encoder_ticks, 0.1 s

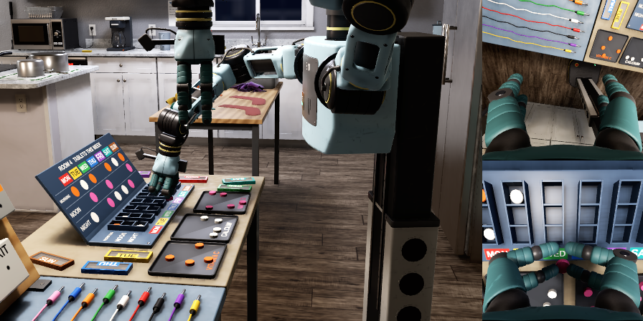R joints 87 53 -114 104 -111 61 -20, 484 -241 51, 19 -4 -98, -18 -98 1, 6, tips 19 -12 108, 19 10 107, -19 13 109, -19 -13 109. L joints 3 125 20 116 -49 93 -58, 358 312 400, 0 0 -100, 0 -100 0, 112, tips 19 66 131, 19 -66 131, -19 -66 131, -19 66 131. Torso joints 734. Base. Camera 318 1277 572, -3 -96 -26, -100 4 -1
3035,2646,755,3234,784,2742,1818,6,19,-12,108,19,10,107,-19,13,109,-19,-13,109,2081,3467,2278,3366,1491,3104,1393,112,19,66,131,19,-66,131,-19,-66,131,-19,66,131,734,0,0,2048

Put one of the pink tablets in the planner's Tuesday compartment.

3018,2507,773,3070,841,2729,1785,5,19,-12,108,19,10,107,-19,11,107,-19,-11,107,2080,3467,2279,3365,1492,3105,1392,112,19,66,131,19,-66,131,-19,-66,131,-19,66,131,733,0,0,2048
